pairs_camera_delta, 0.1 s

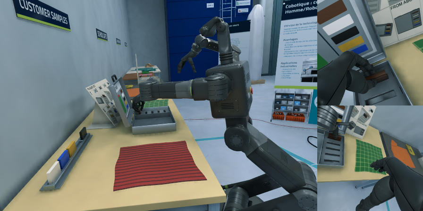R 199 -243 1411, 7 96 26, -88 -6 47, 96, tips 15 -12 123, 21 106 124, 4 106 125, -13 107 122, -28 104 102. L -135 27 1400, 5 87 50, 99 -11 9, 8, tips 15 -35 125, 24 -57 126, 6 -58 125, -10 -43 56, -22 -42 51. Base. Camera 1245, -7 -96 -26

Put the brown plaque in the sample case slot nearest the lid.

R: position x=+0 y=+0 z=+0 rotation rx=+0.1 ry=+0.0 rz=+0.0 thumb thumb_x=+0 thumb_y=+0 thumb_z=+0 | L: position x=+0 y=+1 z=+0 grip=+2 thumb thumb_x=+0 thumb_y=+0 thumb_z=+0 index index_x=+0 index_y=-1 index_z=+0 middle middle_x=+0 middle_y=-1 middle_z=+0 ring ring_x=+0 ring_y=+0 ring_z=+0 little little_x=+1 little_y=+1 little_z=+0 | base forward=+0 left=+0 turn_left=+0.0
